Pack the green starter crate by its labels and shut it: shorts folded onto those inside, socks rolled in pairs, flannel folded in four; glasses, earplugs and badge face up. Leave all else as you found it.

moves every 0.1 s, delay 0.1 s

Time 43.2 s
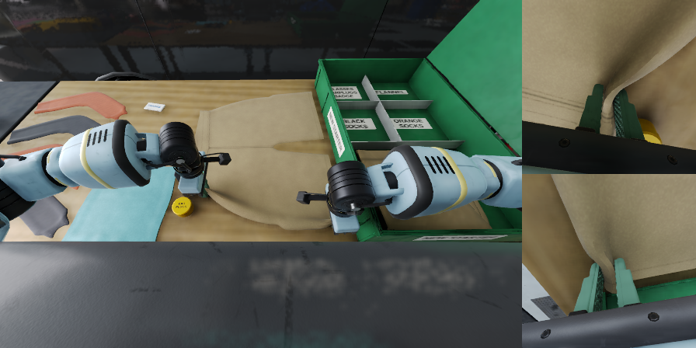C558 R553627291521598501499500600016e617561283 L458628315500600500501500400016e388567284 E500558

R501502505 L499502505
R500502505500500500495 L499502504
R500502505500500500495 L499502505
R501502504 L500502506
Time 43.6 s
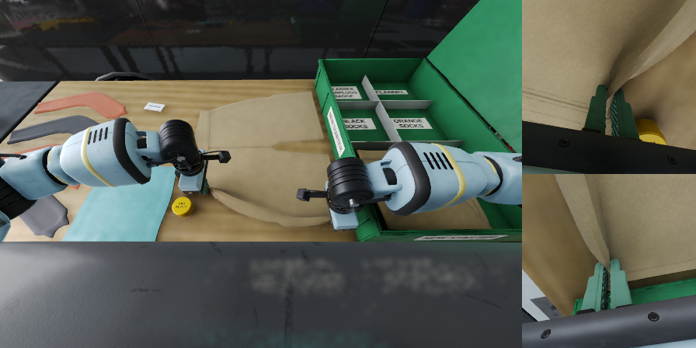C558 R553627293520598501499500600005e617560284 L457628317501600500501500400008e388567284 E500558

R501502503
hold
R501502501500500499490
hold
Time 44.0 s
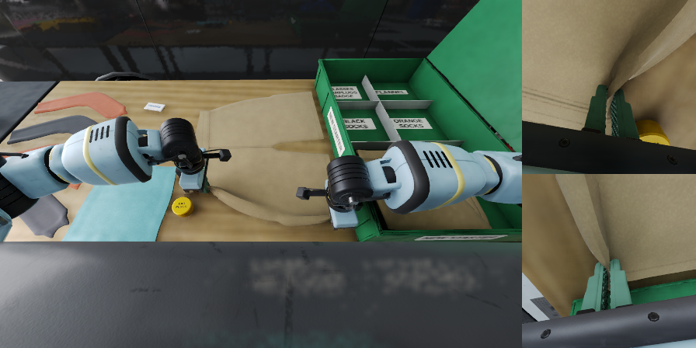C558 R553627293520598500499500600004e617560284 L458628318501600500501500400008e389567285 E500558

R501503501
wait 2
R501495502 L499495503
R501488504 L499488504
R501484504 L500483504
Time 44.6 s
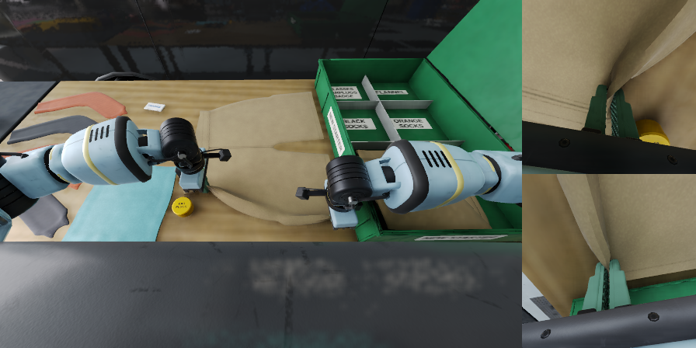C558 R553626293521598500499500600004e617559284 L457627318500600500501500400008e389566285 E500558

R500483503 L500483503
R500483502 L499483503
R500484503 L499484503
R500490502 L500490502
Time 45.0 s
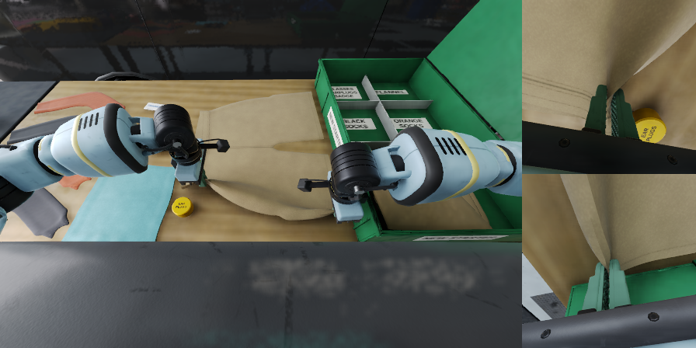C558 R553619295521598500499500600004e617556284 L457620319500600500501500400008e388563286 E500558

hold
hold
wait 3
R500498502 L499499501
R500488510501500500500 L499492506
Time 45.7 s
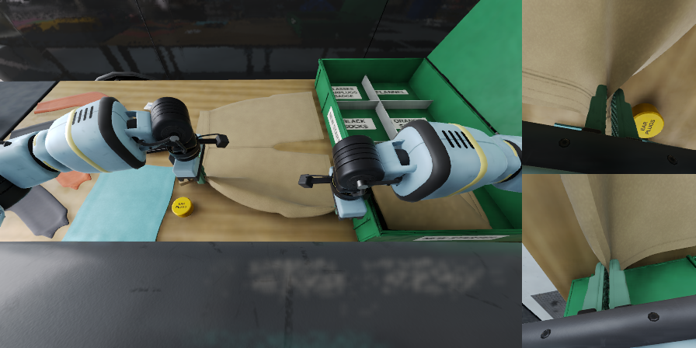C558 R553617295521598500499500600004e617555285 L457617320500600500501500400008e389562286 E500558

R499477519502500500500 L499484512
R499471522502500500500 L500481515
R499471523502500500500 L500481515e506487508
R499472523502500500500 L500481515
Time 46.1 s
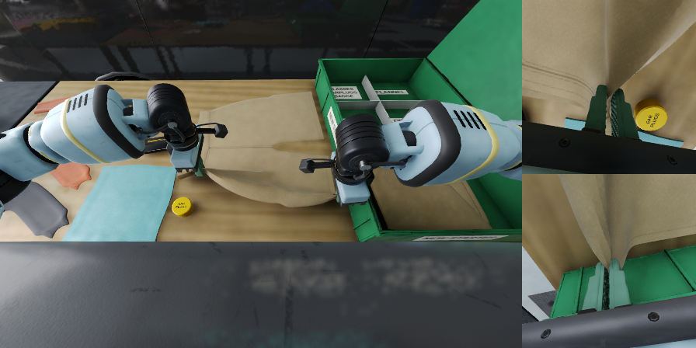C558 R553608302521598503499498600004e617550286 L457612324500600500501500400008e390559288 E500558

R499471523502500500500 L499482515500500501500
R499471523503500500500e495482505 L500485517
R499472524503500500500e494475505 L500487519
R500474529503500500500e492473505 L500488521
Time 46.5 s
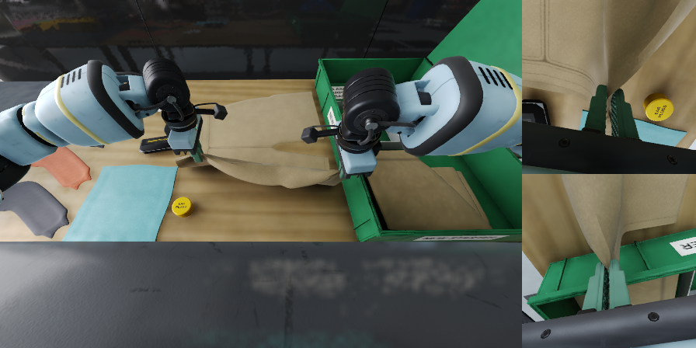C558 R552595312521598506499494600004e615543288 L457604331500600500501500400008e393555291 E500558

R500476535503500500500e492480505 L500489521
R500478537503500500500e491488506 L500489521
R501478538504500500500e488489507 L500490519
R500477538504500500500 L500493512
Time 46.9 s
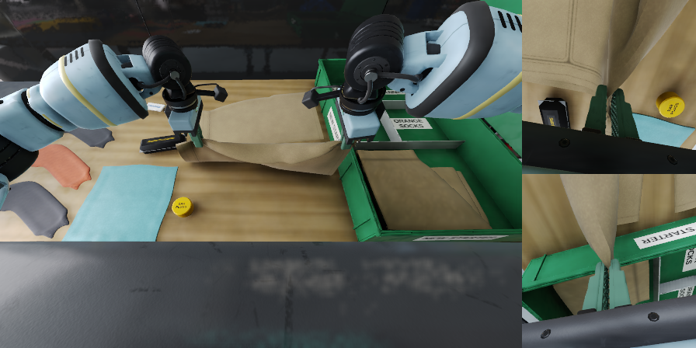C558 R552584327521597510499490600004e611534291 L457599340500600500501500400008e397552294 E500558

R500479535503500500500
R500488521502500500500
hold
hold
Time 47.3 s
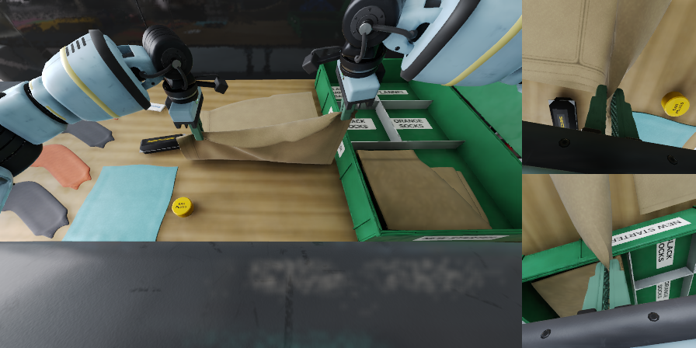C558 R552576340521597513499487599004e607530293 L457597343500600500501500400008e399551295 E500558

hold
hold
R500500500
hold
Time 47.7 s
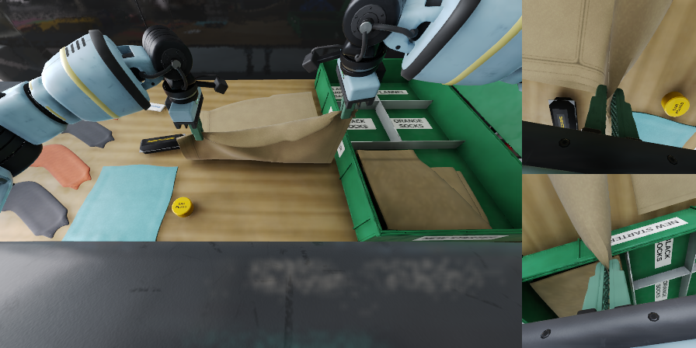C558 R552576341521597514499486599004e607530293 L457597343500600500501500400008e398551295 E500558

hold
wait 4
B503500500
B514500500
B529500500
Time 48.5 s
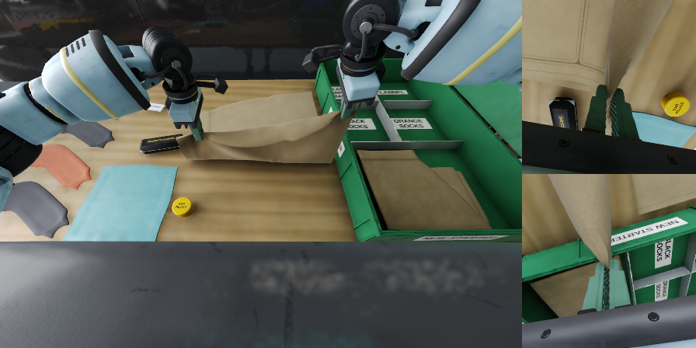C558 R552576341521597514499486599004e607530294 L457597343500600500501500400008e398551296 E500558

B543501500
B551501500
B553501500
B548501500
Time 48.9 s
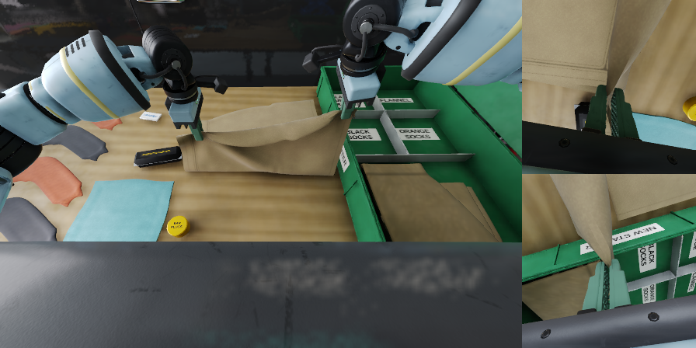C558 R552576341521597514499486599004e607530293 L457597343500600500501500400008e398551295 E500558

B538501500
B523500500
hold
hold
